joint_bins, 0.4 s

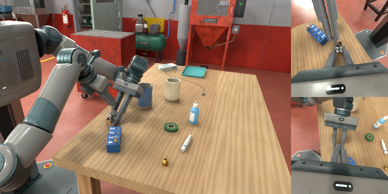R joints 63 15 -53 122 -112 92 15, 505 100 108, 15 58 -80, 97 -25 0, 6. L joints 44 38 -35 114 -86 94 -43, 502 118 22, -16 -63 -76, -97 24 0, 27. Torso joints 578. Camera 915 -555 499, -34 84 -43, 92 38 2

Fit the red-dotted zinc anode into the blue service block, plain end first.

133 138 135 131 122 136 151 1 128 128 128 128 128 128 128 46 128
